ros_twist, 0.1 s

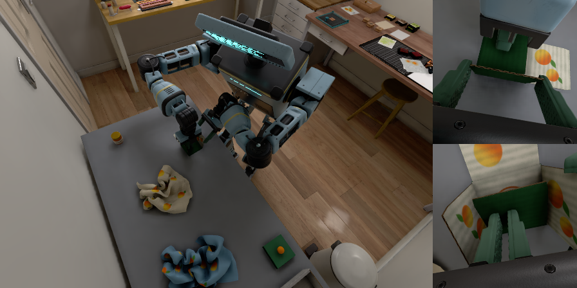R 464 -91 33, 0 0 -100, -96 28 0, 9. L 394 -79 56, 72 -19 -67, -26 -96 0, 76. Base. Camera 861 331 930, -45 -31 -84, -62 79 5

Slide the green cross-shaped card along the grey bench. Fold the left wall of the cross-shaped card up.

right_twist: {linear: {x: -0.008, y: -0.012, z: -0.060}, angular: {x: 0.00, y: 0.00, z: 0.00}}
right_gripper: {position: 0.010}
left_twist: {linear: {x: 0.000, y: 0.000, z: 0.000}, angular: {x: 0.00, y: 0.00, z: 0.00}}
left_gripper: {position: 0.074}
cmd_vel: {linear: {x: 0.000, y: 0.000}, angular: {z: 0.00}}
